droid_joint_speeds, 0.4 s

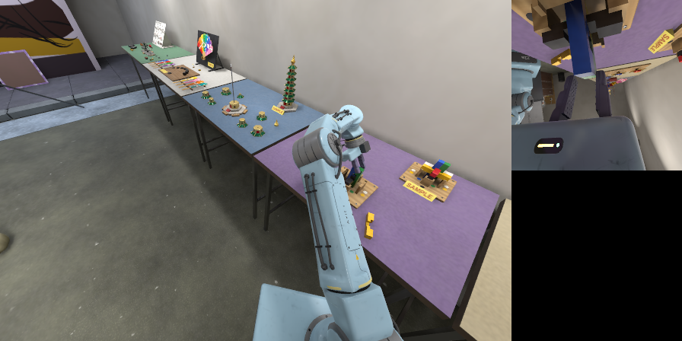R joints -25 60 -58 69 -22 103 76, 617 -103 120, -40 -49 -78, 76 -64 1, 30. Torso joints 408. Camera 20 201 618, 69 14 -71, 20 -98 0

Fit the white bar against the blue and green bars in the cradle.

[0.04, -0.06, 0.05, -0.17, -0.15, 0.18, -0.25, 0.45, 0.000]
